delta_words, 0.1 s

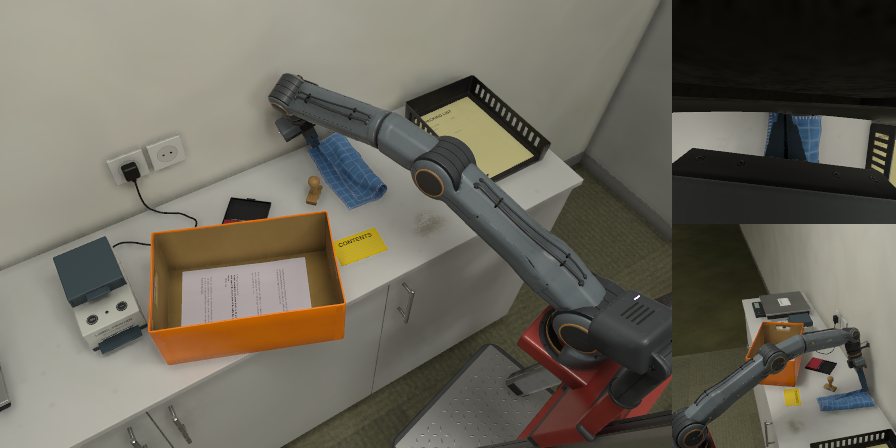R -51 1135 1149, 19 91 36, 86 -33 40, 2. Camera 1174, 1 80 60, 100 -1 0

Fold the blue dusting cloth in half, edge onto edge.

R left 7 down 12 near 3 open 2
